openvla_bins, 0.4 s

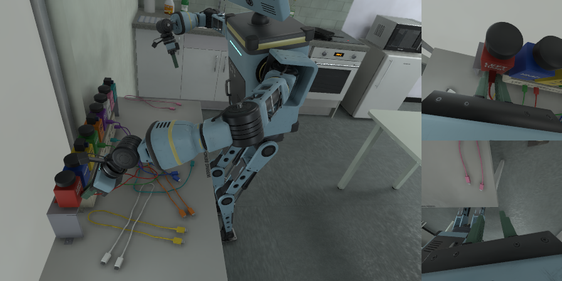R -195 -427 1461, 25 87 43, -17 -39 90, 34. L -365 152 764, -72 59 38, -11 -63 77, 15. Base. Camera 798, 13 -78 -62

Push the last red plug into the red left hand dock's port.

128 128 128 128 128 128 79 126 128 127 128 130 124 0 128 128 128
